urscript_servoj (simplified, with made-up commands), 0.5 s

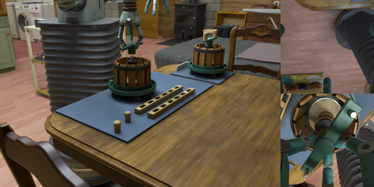R joints 110 68 -105 125 -116 108 41, 379 -329 944, 0 0 -100, -94 33 0, 25, tips 0 -27 146, 15 10 144, -13 9 144. L joints 119 44 -99 116 -103 111 -55, 413 197 1044, 0 0 -100, 0 -100 0, 142, tips 0 82 147, 71 -41 147, -71 -41 147. Torso joints 310. Base. Camera 664 -1477 1186, -19 91 -37, 98 20 -1
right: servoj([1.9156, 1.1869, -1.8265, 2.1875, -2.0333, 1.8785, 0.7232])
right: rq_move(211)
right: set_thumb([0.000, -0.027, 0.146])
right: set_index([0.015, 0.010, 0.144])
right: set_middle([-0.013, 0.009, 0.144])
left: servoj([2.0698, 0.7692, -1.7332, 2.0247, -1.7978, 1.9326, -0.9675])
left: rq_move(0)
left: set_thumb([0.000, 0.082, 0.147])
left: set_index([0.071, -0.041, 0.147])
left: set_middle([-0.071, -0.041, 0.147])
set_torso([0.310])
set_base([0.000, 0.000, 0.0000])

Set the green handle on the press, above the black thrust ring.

right: servoj([1.9002, 1.1756, -1.8355, 2.2138, -2.0771, 1.8697, 0.7645])
right: rq_move(237)
right: set_thumb([0.000, 0.006, 0.127])
right: set_index([-0.009, -0.015, 0.122])
right: set_middle([0.010, -0.013, 0.124])
left: servoj([2.0693, 0.7695, -1.7337, 2.0239, -1.7981, 1.9322, -0.9684])
set_base([0.000, 0.000, -0.0001])
